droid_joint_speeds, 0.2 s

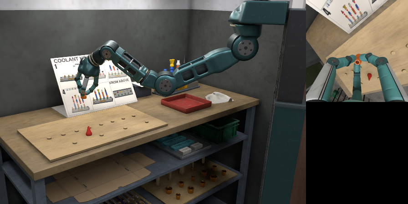R joints -18 56 71 -22 -72 -159, 727 153 153, 32 -3 -95, -94 11 -33, 13, tips 0 -11 151, 14 8 152, -14 8 152. Torso joints 603. Base. Camera -7 1323 548, 31 -90 -31, -94 -34 2

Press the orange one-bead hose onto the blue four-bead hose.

[0.25, 0.04, 0.57, 0.07, -0.57, -0.23, 0.87, 0.000, 0.000, 0.000, 0.000, 0.000, 0.000, 0.000, 0.000, 0.000, 0.000, 0.000, 0.000, 0.00]
